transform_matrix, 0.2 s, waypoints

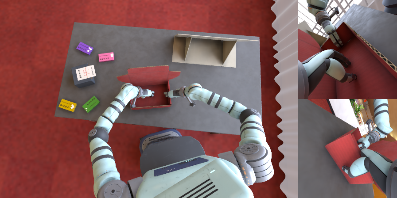R 424 -113 804, 31 8 -95, 16 98 13, 3, tips 15 38 101, 18 53 104, 4 53 105. L 448 26 795, 1 0 -100, 3 100 0, 31, tips 12 -16 105, 18 -59 105, 3 -59 105. Base. Camera 199 66 1886, 21 -4 -98, -27 -96 -2
right matrix: -0.937 0.158 0.313 0.424 0.191 0.979 0.076 -0.113 -0.294 0.131 -0.947 0.804; gripper: 0.003; thumb: 0.015 0.038 0.101; index: 0.018 0.053 0.104; middle: 0.004 0.053 0.105
left matrix: -0.999 0.034 0.008 0.448 0.034 0.999 0.001 0.026 -0.008 0.001 -1.000 0.795; gripper: 0.031; thumb: 0.012 -0.016 0.105; index: 0.018 -0.059 0.105; middle: 0.003 -0.059 0.105
base: 0.000 0.000 0.000

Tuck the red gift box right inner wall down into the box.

right matrix: -0.933 0.159 0.324 0.428 0.190 0.980 0.065 -0.114 -0.307 0.122 -0.944 0.792; gripper: 0.000; thumb: 0.015 0.044 0.099; index: 0.017 0.044 0.102; middle: 0.003 0.048 0.103
left matrix: -1.000 0.026 -0.001 0.448 0.026 1.000 0.000 0.027 0.001 0.000 -1.000 0.788; gripper: 0.030; thumb: 0.015 -0.017 0.105; index: 0.018 -0.060 0.105; middle: 0.003 -0.059 0.106
base: 0.001 0.000 0.001
